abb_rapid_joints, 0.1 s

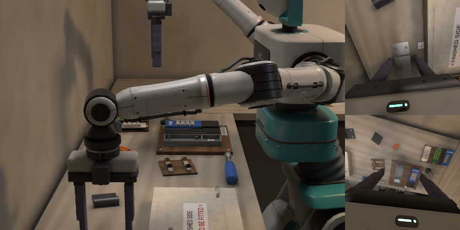R joints 134 19 -105 81 -49 98 -121, 433 -78 268, 0 0 -100, 0 -100 0, 128. L joints 107 51 -121 52 -71 83 -98, 549 504 27, 0 0 -100, -100 8 0, 78. Torso joints 303. Base. Camera 471 1493 560, -5 -96 -28, -100 5 0
T_ROB_R: MoveAbsJ [134.2,19.0,-105.1,80.8,-49.3,97.9,-121.0], vmax, fine, tool0;
T_ROB_R: g_MoveTo 128.0;
T_ROB_L: MoveAbsJ [106.5,50.9,-120.7,52.0,-70.7,83.0,-97.7], vmax, fine, tool0;
T_ROB_L: g_MoveTo 77.9;
Set_torso [302.9];
Set_base [0.0,0.0,0.0];

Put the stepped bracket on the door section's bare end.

T_ROB_L: MoveAbsJ [105.3,51.0,-120.6,52.3,-70.8,81.7,-97.5], vmax, fine, tool0;
Set_base [-0.1,0.0,0.0];
